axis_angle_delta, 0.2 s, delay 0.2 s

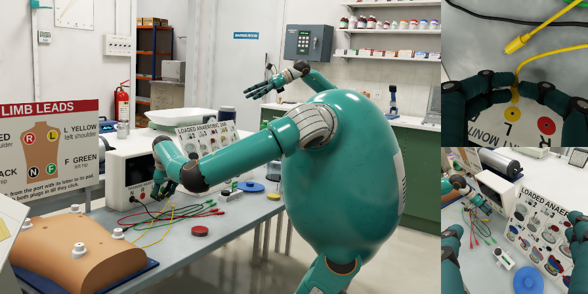R 388 -236 418, 70 51 -50, 59 -81 0, 126, tips 0 -75 146, 12 74 147, -12 74 147. L 568 111 39, 17 -34 -93, 17 94 -31, 4, tips 0 12 130, 12 -7 130, -12 -10 131. Base. Camera -239 1319 558, 43 -88 -21, -89 -45 6

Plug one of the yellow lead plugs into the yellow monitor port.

right position: 0.0 0.0 0.0
left position: 1.1 -0.2 0.2; rotation: 0.59 -0.03 -0.80 0.1; gripper: 0.0; thumb: 0.0 -1.1 -0.7; index: 0.0 0.8 -0.5; middle: 0.0 1.1 -0.6
base: 0.0 0.0 0.0
